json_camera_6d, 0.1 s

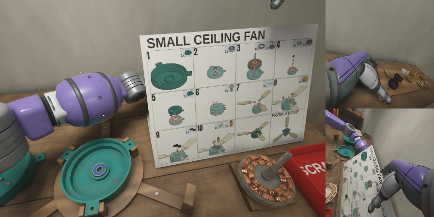R 260 -177 265, 0 73 69, -89 -31 33, 96, tips 15 -12 123, 21 106 124, 4 106 125, -13 107 122. L 62 -80 593, 81 30 50, 19 67 -71, 72, tips 15 12 123, 15 -105 124, 6 -43 74, -10 -41 66. Base. Head -11 43. Camera 374, 0 -73 -69
{"right": {"position": [0.260, -0.177, 0.265], "rotation": [-0.450, 0.614, -0.649, -0.893, -0.311, 0.325], "gripper": 0.096, "thumb": [0.015, -0.012, 0.123], "index": [0.021, 0.106, 0.124], "middle": [0.004, 0.106, 0.125], "ring": [-0.013, 0.107, 0.122]}, "left": {"position": [0.062, -0.080, 0.593], "rotation": [0.548, -0.676, -0.493, 0.191, 0.675, -0.713], "gripper": 0.072, "thumb": [0.015, 0.012, 0.123], "index": [0.015, -0.105, 0.124], "middle": [0.006, -0.043, 0.074], "ring": [-0.010, -0.041, 0.066]}, "base": [0.000, 0.000, 0.000], "head": [-0.189, 0.757]}

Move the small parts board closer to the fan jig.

{"right": {"position": [0.260, -0.176, 0.265], "rotation": [-0.450, 0.614, -0.649, -0.893, -0.311, 0.325], "gripper": 0.096, "thumb": [0.015, -0.012, 0.123], "index": [0.021, 0.106, 0.124], "middle": [0.004, 0.106, 0.125], "ring": [-0.013, 0.107, 0.122]}, "left": {"position": [0.069, -0.077, 0.598], "rotation": [0.548, -0.676, -0.493, 0.192, 0.675, -0.712], "gripper": 0.072, "thumb": [0.015, 0.013, 0.123], "index": [0.015, -0.106, 0.124], "middle": [0.007, -0.043, 0.074], "ring": [-0.010, -0.041, 0.065]}, "base": [0.000, 0.000, 0.000], "head": [-0.190, 0.757]}
